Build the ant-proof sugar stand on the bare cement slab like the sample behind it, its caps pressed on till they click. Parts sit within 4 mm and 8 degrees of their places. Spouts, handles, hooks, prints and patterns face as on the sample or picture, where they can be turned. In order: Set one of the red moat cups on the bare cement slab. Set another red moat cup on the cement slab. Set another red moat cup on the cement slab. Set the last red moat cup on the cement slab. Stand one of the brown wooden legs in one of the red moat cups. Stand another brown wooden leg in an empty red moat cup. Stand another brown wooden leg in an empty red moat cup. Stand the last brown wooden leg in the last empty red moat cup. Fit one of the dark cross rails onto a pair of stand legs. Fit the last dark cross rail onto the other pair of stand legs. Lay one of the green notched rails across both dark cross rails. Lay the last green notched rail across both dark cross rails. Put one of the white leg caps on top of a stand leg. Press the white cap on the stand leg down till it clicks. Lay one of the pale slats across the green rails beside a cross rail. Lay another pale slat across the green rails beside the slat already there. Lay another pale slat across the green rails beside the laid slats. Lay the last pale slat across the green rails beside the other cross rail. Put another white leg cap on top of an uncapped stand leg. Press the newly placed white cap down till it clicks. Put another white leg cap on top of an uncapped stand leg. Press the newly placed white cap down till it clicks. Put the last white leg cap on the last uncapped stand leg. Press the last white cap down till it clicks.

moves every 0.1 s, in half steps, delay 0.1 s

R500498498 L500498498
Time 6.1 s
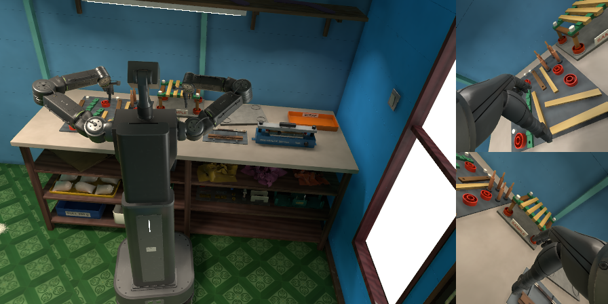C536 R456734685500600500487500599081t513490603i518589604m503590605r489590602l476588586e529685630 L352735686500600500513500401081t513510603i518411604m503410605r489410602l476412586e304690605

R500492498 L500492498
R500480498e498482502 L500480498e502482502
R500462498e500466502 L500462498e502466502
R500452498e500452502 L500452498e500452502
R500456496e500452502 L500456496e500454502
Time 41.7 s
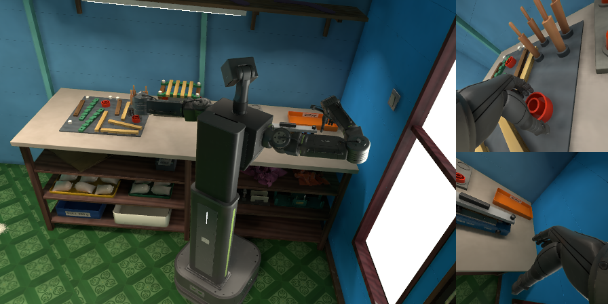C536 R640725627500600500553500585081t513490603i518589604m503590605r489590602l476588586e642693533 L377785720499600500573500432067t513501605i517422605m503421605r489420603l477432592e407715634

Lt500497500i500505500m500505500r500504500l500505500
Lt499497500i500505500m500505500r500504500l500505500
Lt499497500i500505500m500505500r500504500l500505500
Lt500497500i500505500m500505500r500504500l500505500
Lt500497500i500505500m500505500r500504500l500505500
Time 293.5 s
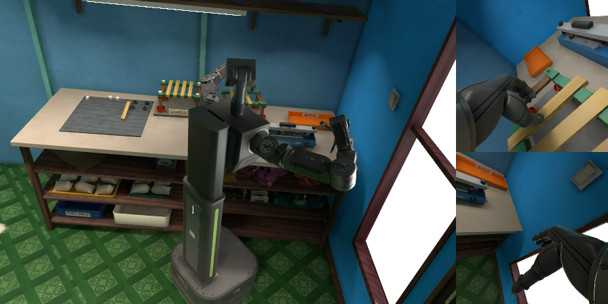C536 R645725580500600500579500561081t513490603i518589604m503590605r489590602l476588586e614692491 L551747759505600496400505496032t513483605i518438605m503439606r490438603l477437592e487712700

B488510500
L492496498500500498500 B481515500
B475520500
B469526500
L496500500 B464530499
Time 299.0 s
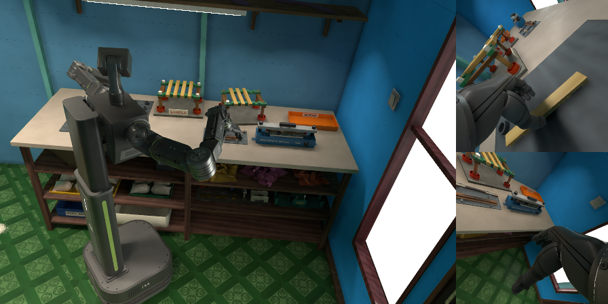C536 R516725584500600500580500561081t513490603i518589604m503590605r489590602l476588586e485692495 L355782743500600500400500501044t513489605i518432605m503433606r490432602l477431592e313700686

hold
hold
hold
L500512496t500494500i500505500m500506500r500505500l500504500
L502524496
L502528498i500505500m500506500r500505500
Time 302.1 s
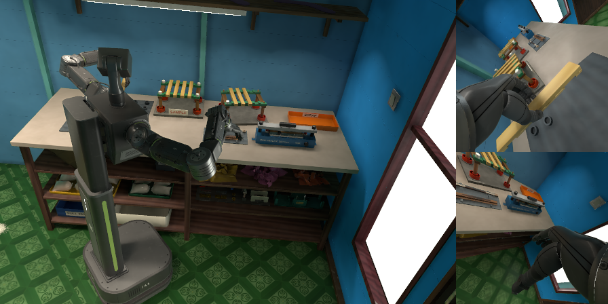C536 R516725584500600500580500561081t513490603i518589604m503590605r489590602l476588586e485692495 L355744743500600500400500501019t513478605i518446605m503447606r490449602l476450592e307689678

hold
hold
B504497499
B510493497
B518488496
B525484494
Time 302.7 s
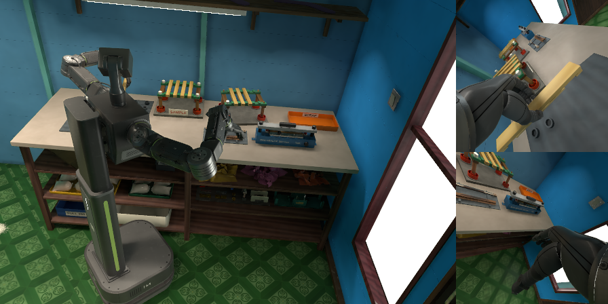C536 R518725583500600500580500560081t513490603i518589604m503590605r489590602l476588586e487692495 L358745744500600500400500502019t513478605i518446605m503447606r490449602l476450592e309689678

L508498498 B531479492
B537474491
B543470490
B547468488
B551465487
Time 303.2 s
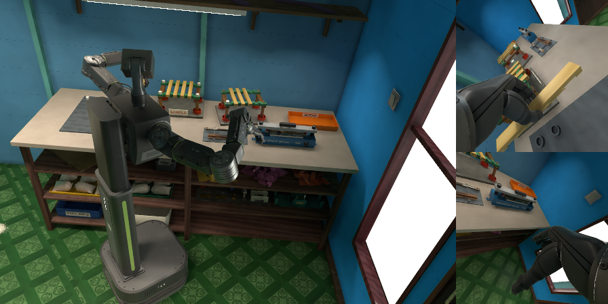C536 R543725580500600500582500558081t513490603i518589604m503590605r489590602l476588586e506693493 L388744745500600500400500505019t513478605i518446605m503447606r490449602l476450592e334689681

B554463487
B556461486
B557460485
B558460485
B558461486
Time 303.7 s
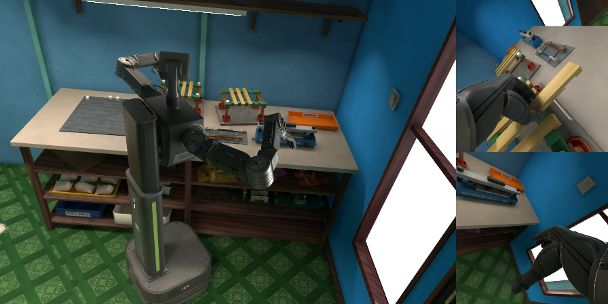C536 R583725572500600500585500553081t513490603i518589604m503590605r489590602l476588586e544692487 L438745746500600500401500511019t513478605i518446605m503447606r490449602l476450592e384689686

B556462486
B553463487
B550465488
B546468489
B541472490
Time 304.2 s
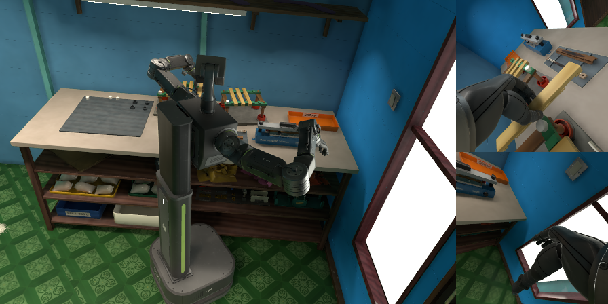C536 R618725563500600500587500549081t513490603i518589604m503590605r489590602l476588586e574692480 L481744744500600500401500516019t513478605i518446605m503447606r490449602l476450592e424689686

B535476491
B529480492
B522485494
B515490496
B508495498
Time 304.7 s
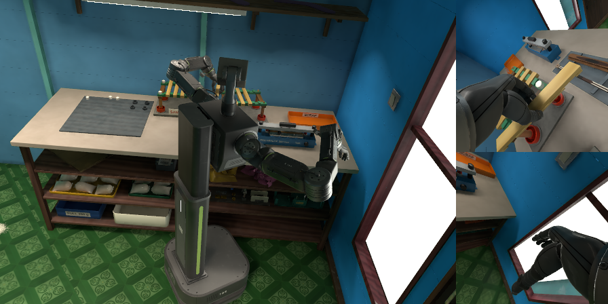C536 R635725558500600500589500546081t513490603i518589604m503590605r489590602l476588586e589693476 L503744742500600500402500519019t513478605i518446605m503447606r490449602l476450592e444689686

hold
hold
hold
hold
hold
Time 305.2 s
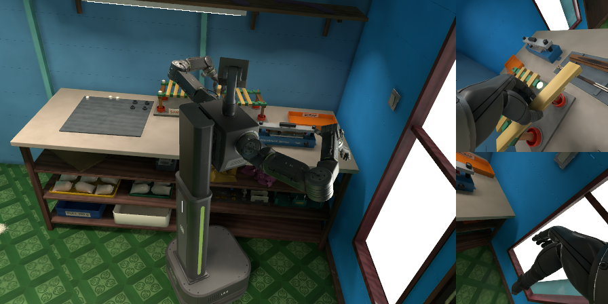C536 R635725558500600500589500546081t513490603i518589604m503590605r489590602l476588586e589692476 L503745742500600500402500519019t513478605i518446605m503447606r490449602l476450592e445689686

hold
hold
hold
L519498504500498500500
L542498511500496500500
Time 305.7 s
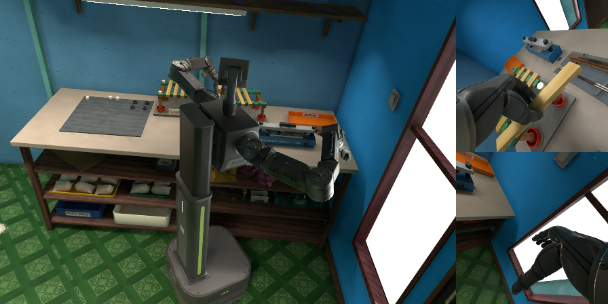C536 R635725558500600500589500546081t513490603i518589604m503590605r489590602l476588586e589692476 L504744743500600500402500518019t513478605i518446605m503447606r490449602l476450592e445690687

L567498518500492500500
L581498522500490500500
L596498529500488500500
L609498533502486500500
L619498534502484498500
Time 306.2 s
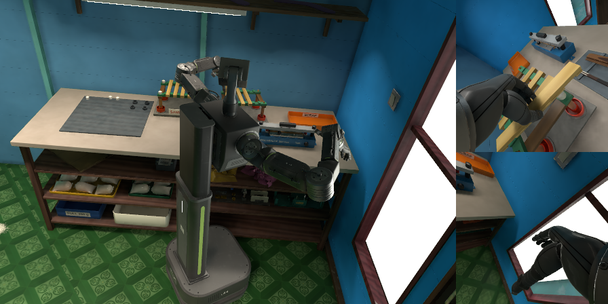C536 R635725558500600500589500546081t513490603i518589604m503590605r489590602l476588586e589692476 L519744747499600499401499513019t513478605i518446605m503447606r490449602l476450592e452695693

L623500536502482498500
L625500535502482498500
L623502536502482500500
L621506534502484500500
L615512533502486500500
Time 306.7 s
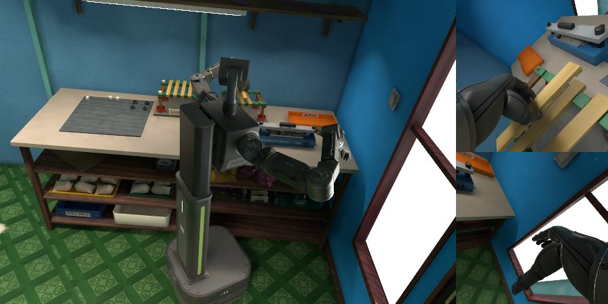C536 R635725558500600500589500546081t513490603i518589604m503590605r489590602l476588586e589692476 L545745756500600499400500500019t513478605i518446605m503447606r490449602l476450592e473712701

L592520525502490500500
L566524516
L537528510504496500500t497489497i500504499r500504498
L519526504
L506518501502498500500
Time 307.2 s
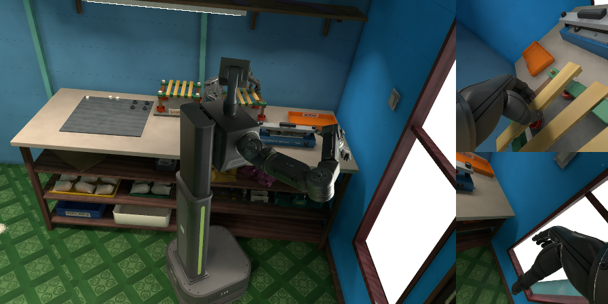C536 R635725558500600500589500546081t513490603i518589604m503590605r489590602l476588586e589693476 L561751760500600500400500494019t513478605i518446605m503447606r489449602l476450592e494717703

hold
L500502498
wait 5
L498496498
hold
hold
hold
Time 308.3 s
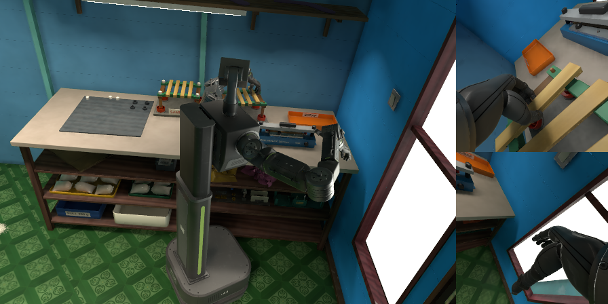C536 R635725558500600500589500546081t513490603i518589604m503590605r489590602l476588586e589693476 L562752761500600500400500494019t513478605i518446605m503447606r489449602l476450592e495718703

L498500496502504500500
L499502494502506500500
L499504494502506500500
L500504496
L498508498
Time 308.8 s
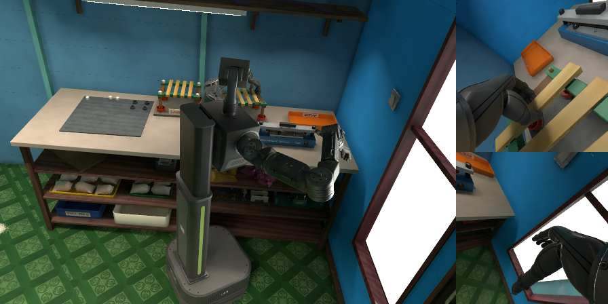C536 R635725558500600500589500546081t513490603i518589604m503590605r489590602l476588586e589693476 L562753760500600501400500496019t513478605i518446605m503447606r489449602l476450592e495718703

L498512498
L498512498
L500510498
Lt498489497r501502499
L498502496
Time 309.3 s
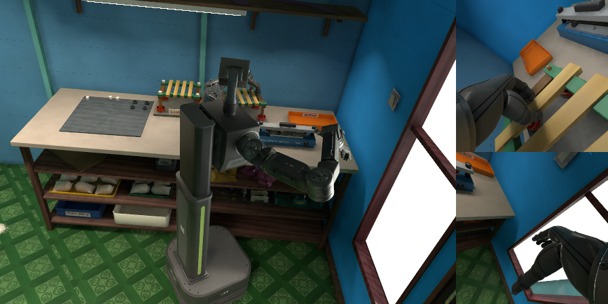C536 R635725558500600500589500546081t513490603i518589604m503590605r489590602l476588586e589693476 L562756760500600501400500497019t513478605i518446605m503447606r489449602l476450592e495719703

hold
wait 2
L500500498t499492498i500503500m500503499r500502499
Lt500497500i500501500m500501500r500501500
Lt500501500i500499500m500499500r500499500l500499500
L498498498t500501500m500498500r500498500l500498500
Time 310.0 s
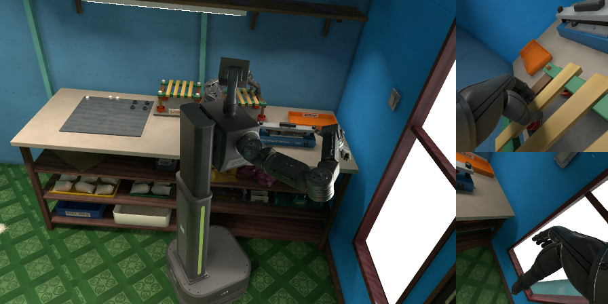C536 R635725558500600500589500546081t513490603i518589604m503590605r489590602l476588586e589693476 L562756760500600501400500497020t513479605i518445605m503447606r490448602l476450592e495719703

L498492498t500502500i500498500m500498500r500498500l500497500
L498484498t500502500i500497500m500497500r500497500l500497500
L498474498t500505500i500494500m500493500r500493500l500493500
L498464498t500509499i500489500m500488499r500487500l500487500
L498454498t500507499i500491500r500490500e502476504
L500452496i500495500r500492500l500489500e502474504
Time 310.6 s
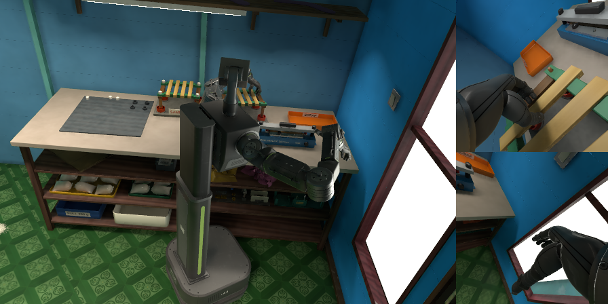C536 R635725558500600500589500546081t513490603i518589604m503590605r489590602l476588586e589693476 L562752760500600501400500497032t513484605i518438605m503439606r490441602l476442592e495718703

L498464496r500497500e500478504
hold
hold
hold
hold
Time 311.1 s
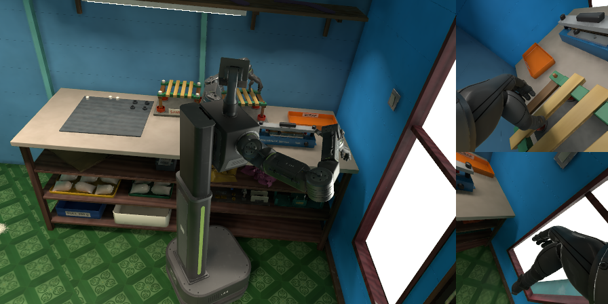C536 R635725558500600500589500546081t513490603i518589604m503590605r489590602l476588586e589693476 L562746760500600501400500497043t513488604i518433605m503433605r490433602l476431592e494714703

L500498498 B497502501
B490506504
B479512509
B468518514
B459524518
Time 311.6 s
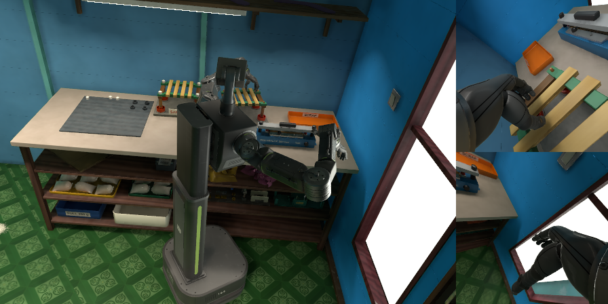C536 R627726561499600500588501548081t513490603i518589604m503590605r489590602l476588586e582693478 L549746762499600501400499494043t513488604i518433605m503433605r490433602l476431592e481714704

B452528522
B447530524
B445531524
B445531524
B447530524
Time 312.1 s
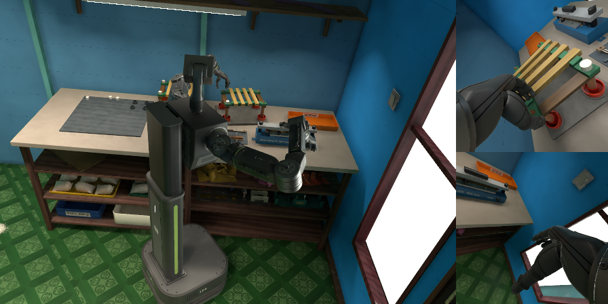C536 R594725573500600500583500556081t513490603i518589604m503590605r489590602l476588586e557693486 L498746766500600501401500486043t513488604i518433605m503433605r490433602l476431592e438714702

B451528522
B458524518
B467519514
B478513510
B489506506
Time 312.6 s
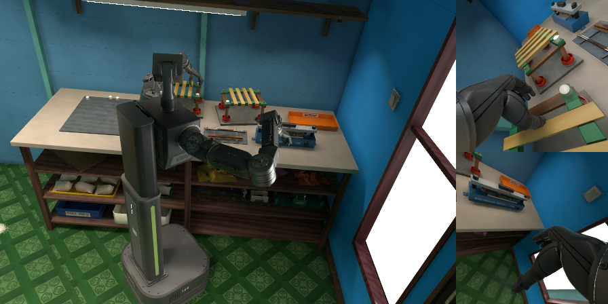C536 R569725579500600500579500561081t513490603i518589604m503590605r489590602l476588586e539693491 L462746766500600501402500479043t513488604i518433605m503433605r490433602l476431592e406714698

B495504503
B491509504
B483518509
B474526514
B466534518
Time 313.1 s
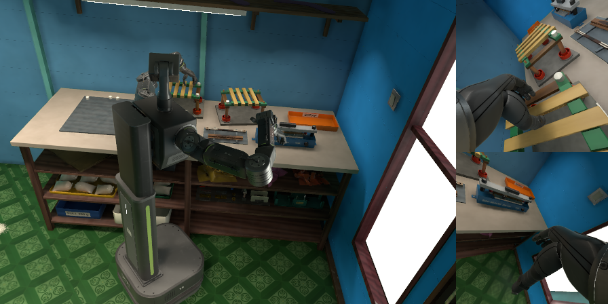C536 R564726583499600500578501563081t513490603i518589604m503590605r489590602l476588586e534693493 L452746767499600501403499477043t513488604i518433605m503433605r490433602l476431592e398714698

B459540521
B456543523
B455544523
B455544523
B457542523
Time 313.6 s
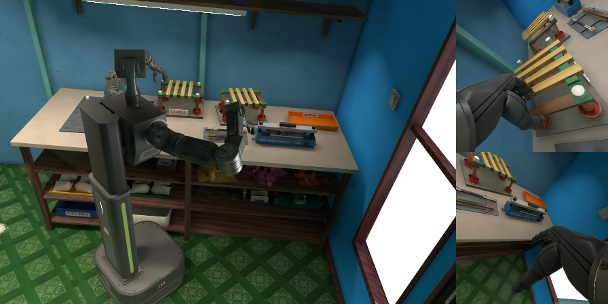C536 R528725597500600500573500569081t513490603i518589604m503590605r489590602l476588586e510693504 L402746771500600501405500469043t513488604i518433605m503433605r490433602l476431592e358714698

B461539521
B466533518
B473526514
B482518510
B491510505
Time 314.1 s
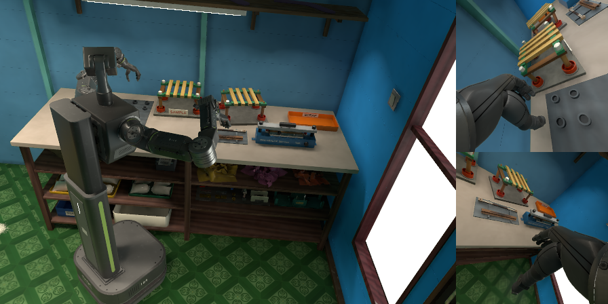C536 R499725606500600500568500574081t513490603i518589604m503590605r489590602l476588586e485693513 L361746771500600501407500463043t513488604i518433605m503433605r490433602l476431592e318714695

hold
hold
hold
hold
hold
